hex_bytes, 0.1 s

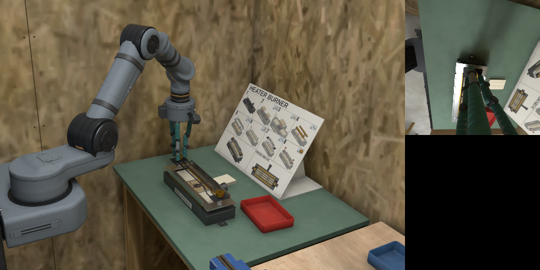R -56 723 1477, 0 100 0, 16 0 99, 24. Base. Camera 826, 1 40 92, 100 -3 0

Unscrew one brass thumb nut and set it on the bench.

7FD8037FD7F87F766BBB0800800800
